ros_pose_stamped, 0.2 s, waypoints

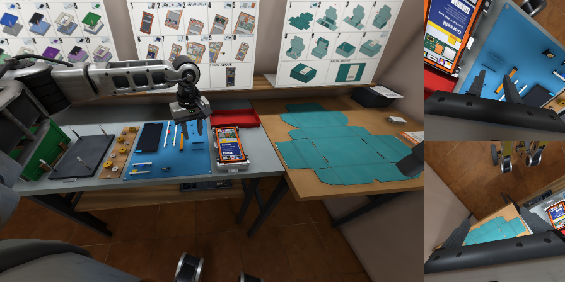R 295 -260 246, 0 0 -100, 0 100 0, 110. L 472 183 58, 0 0 -100, -63 78 0, 39. Base. Head 15 45. Camera 119 21 405, 68 18 -71, 26 -97 0
right_pose: {position: {x: 0.2950, y: -0.2601, z: 0.2463}, orientation: {x: -0.001, y: -1.000, z: 0.000, w: 0.000}}
right_gripper: {position: 0.1100}
left_pose: {position: {x: 0.4723, y: 0.1833, z: 0.0581}, orientation: {x: -0.332, y: 0.943, z: 0.000, w: 0.002}}
left_gripper: {position: 0.0390}
base: {forward: 0.0000, left: 0.0000, turn_left: 0.000}
head: {pan: 0.261, tilt: 0.786}

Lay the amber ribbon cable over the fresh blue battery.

right_pose: {position: {x: 0.2953, y: -0.2598, z: 0.2464}, orientation: {x: 0.000, y: -1.000, z: 0.000, w: 0.000}}
left_pose: {position: {x: 0.4725, y: 0.2175, z: 0.0541}, orientation: {x: -0.215, y: 0.977, z: -0.001, w: 0.002}}
left_gripper: {position: 0.0340}
